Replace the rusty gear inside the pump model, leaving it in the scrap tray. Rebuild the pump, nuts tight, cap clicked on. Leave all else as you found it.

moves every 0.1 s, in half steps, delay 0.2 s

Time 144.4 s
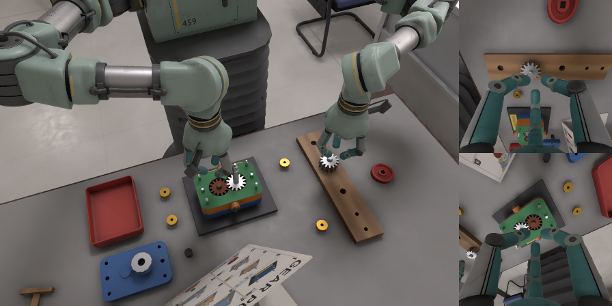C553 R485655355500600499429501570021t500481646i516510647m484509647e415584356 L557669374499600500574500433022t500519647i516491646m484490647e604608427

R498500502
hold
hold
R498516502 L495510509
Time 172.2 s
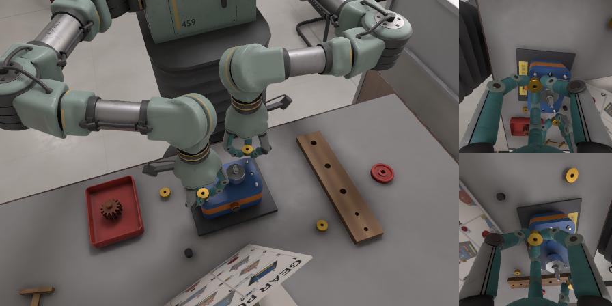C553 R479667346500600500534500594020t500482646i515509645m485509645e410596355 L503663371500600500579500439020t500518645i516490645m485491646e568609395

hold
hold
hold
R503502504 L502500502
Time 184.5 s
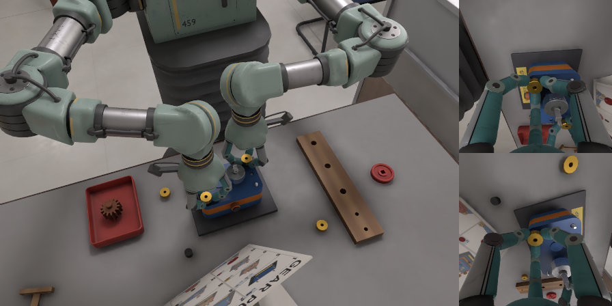C553 R480671346500600499555501583021t500481645i516509646m484509645e411600354 L503671371500600500562500422020t500517645i516491645m484491645e569611396

R499496504500532500500t500499500i500501500m499500500 L500496502498532500500t500501500i500500499m500499500
R501496504500464500500i501501500m499500500 L500496502500464500500t500501500i501500500m499499500
R500496502500412500500t500499500 L500496502500410500500e500536502
R500496502500380500500 L501498504500380500500
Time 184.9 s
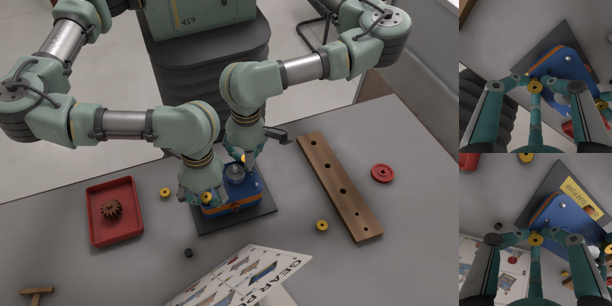C553 R480671346500600499591500541023t500480646i516509646m483510646e410603354 L503671371500600500511500401023t500519646i517490645m483491646e568606395

R500498502498378500500t500498501i501500501m502499501 L501498504500378500500t500499501i501498501m498499501
R500496502498416500500t500503499i495496498m506498498 L500498502500416500500t500497499i495502498m505503498
R501496504500468500500t500509497i487492494m513494494 L500498502500468500500t500491496i488506494m512507494
R501498504500536500500t500514493i482489489m518491489 L501498504500536500500t500487493i482510490m518510490
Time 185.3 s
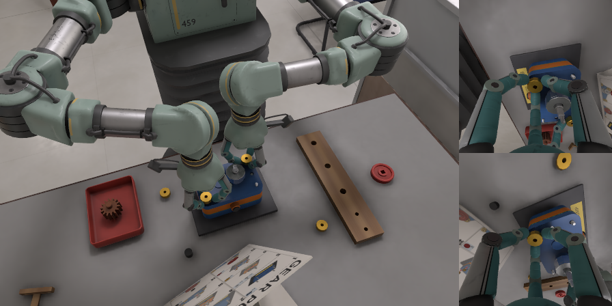C553 R479671346501600500549500587025t500479646i517510646m482510646e410599354 L503671371500600500568500427025t500520646i519490646m482490646e568612396

R500496502500588500500t500510496i486492492m515493492 L500498502500590500500t500490496i487507494m512507494
R498496502500620500500m513493493e504518499 L500496502500620500500t500493497i490505496m509505496
R498496502500622500500t500507497i489495494m510495495 L500496502500622500500t500495498i493504497m507503497
R499496504500584500500t500502499i496498499m504498499 L501496504500584500500t500498499i498502499m503501499
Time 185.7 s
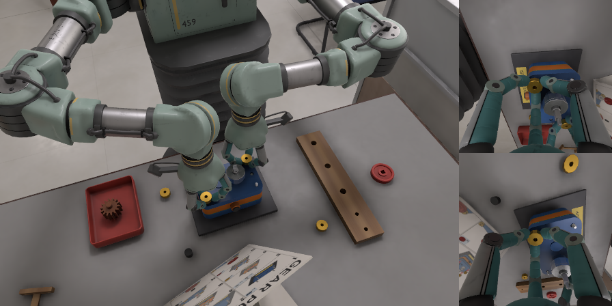C553 R480671346500600499555500583020t500481645i516508646m484508645e410600354 L503671371500600500562500422020t500518645i516491645m484492645e568611396

R501496504500532500500t500499500i501500500m500501500 L501496504500532500500t500501500i501501500m500499500
R501496504500464500500t500498500m499501500 L501498504498464500500
R501498504500412500500m500500499 L500498502498410500500
R501498504500380500500 L500498502500380500500i500500499
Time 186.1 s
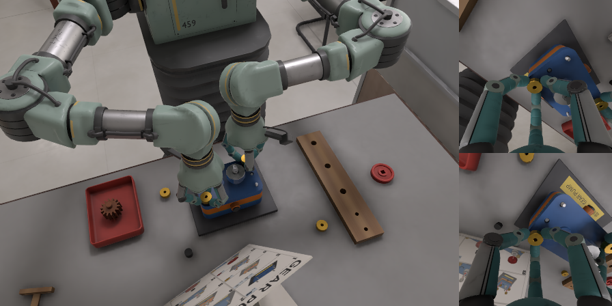C553 R480671346500600499591500541022t500480645i517509646m483509646e410602354 L503671371500600500511500401023t500519645i517489645m482491645e568606395

R500498502500378500500t500502501i501501500m499502500 L500498502500378500500t500501500i500499500
R500496500500416500500t500501500i497499499m502500500 L500498502500416500500t500496499i493503498m506504498
R500496502500468500500t500506497i490495495m510495496 L500498502500468500500t500491496i487507495m512507494
R501496504500536500500t500511494i483491491m517491491 L500498502500536500500t500489495i486508493m514508493
